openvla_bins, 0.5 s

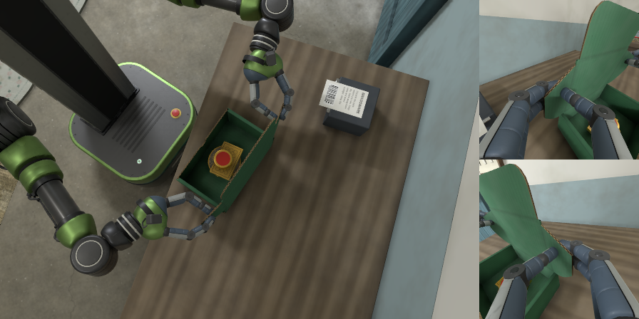R -70 123 747, 97 1 25, 5 98 -21, 2, tips 0 -10 144, 12 7 146, -12 12 147. L 89 -104 795, 31 95 7, -95 31 -5, 2, tips 0 10 145, 12 -6 146, -12 -11 147. Base. Camera 929, -1 -21 -98

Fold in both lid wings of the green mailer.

124 114 131 129 147 192 0 128 128 127 128 127 128 128 128 128 113 129 128 123 117 61 0 128 127 128 128 129 128 128 129 127 128 128 128
